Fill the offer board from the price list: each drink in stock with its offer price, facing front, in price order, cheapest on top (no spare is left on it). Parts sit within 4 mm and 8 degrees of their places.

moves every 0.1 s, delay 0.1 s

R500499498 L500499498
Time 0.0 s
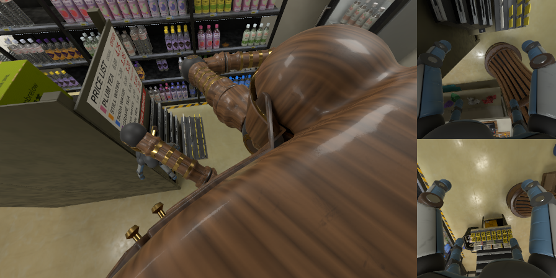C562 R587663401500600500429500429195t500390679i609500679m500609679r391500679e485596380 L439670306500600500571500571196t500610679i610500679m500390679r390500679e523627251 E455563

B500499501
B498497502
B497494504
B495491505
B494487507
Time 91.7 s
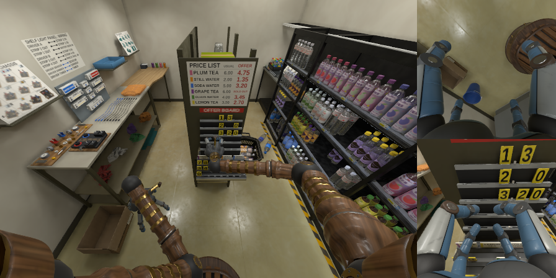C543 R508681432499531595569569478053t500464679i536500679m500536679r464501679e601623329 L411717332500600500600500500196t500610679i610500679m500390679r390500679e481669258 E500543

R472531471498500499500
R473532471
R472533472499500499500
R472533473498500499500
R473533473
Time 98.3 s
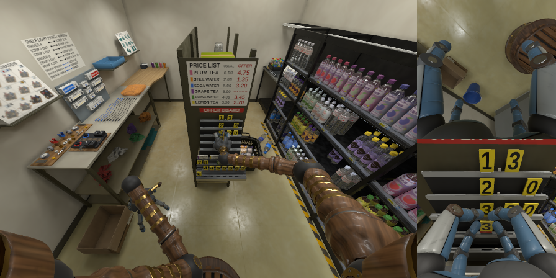C543 R525681453500523597571568483030t500478675i517500673m505528677r473494676e602621330 L411717332500600500600500500196t500610679i610500679m500390679r390500679e481669258 E500543

R499504500500500497500
R499504501
R499504501
R500504500
R500504499
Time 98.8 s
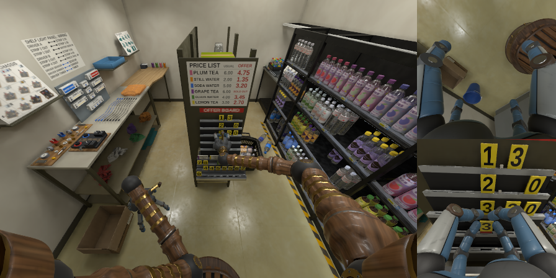C543 R524683454501524597573567483030t500478675i517500673m506528677r474494676e600621331 L411717332500600500600500500196t500610679i610500679m500390679r390500679e481669258 E500543

R500506498
R500507499
hold
R499500499
hold
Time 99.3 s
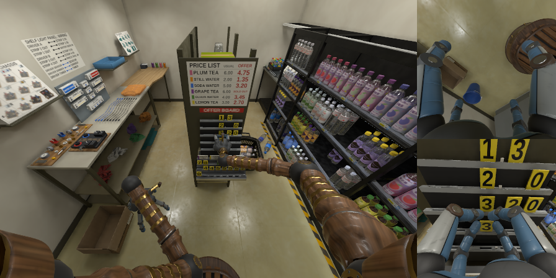C543 R525686454501523597573567483030t500478675i517500673m506528677r474494676e599623330 L411717332500600500600500500196t500610679i610500679m500390679r390500679e481669258 E500543

hold
R500498498t500499500m496491496r508504496
R500497497t500496501i505500502m496495497r504504498
R500496495t500490503i513500505m496502500r496504501
R499496490t500490504i515500506m496505502r494504502
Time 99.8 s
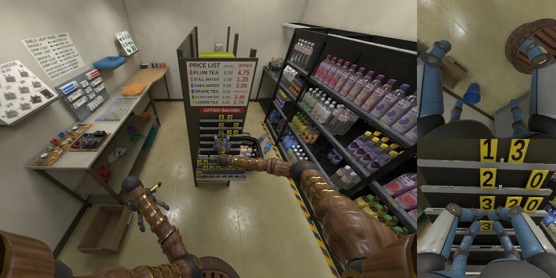C543 R524686453501524597573567483032t500476675i519500674m506528677r473493676e600623330 L411717332500600500600500500196t500610679i610500679m500390679r390500679e481669258 E500543

R496498483498500500500t500490503i514500504m496508502r491504502
R492501476497500500500m497507502r493504502
R485507470497500500500m498504501
R480513466497500501500
R478516466497500501500
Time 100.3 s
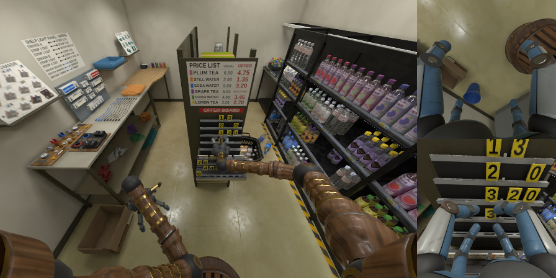C543 R520688442501528596573566480052t500464679i535500678m500536679r464500679e602624328 L411717332500600500600500500196t500610679i610500679m500390679r390500679e481669258 E500543

R477517466497500500500
R477518467497500500500
R477519468497500500500
R477520469497501500500
R476521469497501501500
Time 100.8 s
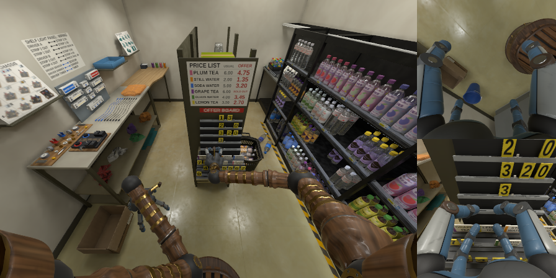C543 R508698424500533594572565477052t500464679i536500679m500536679r464500679e598631325 L411717332500600500600500500196t500610679i610500679m500390679r390500679e481669258 E500543

R476522470497500501500
R476522472497500500500
R480522476497500500500e482517492
R483519481497500501500
R489515489497500501500
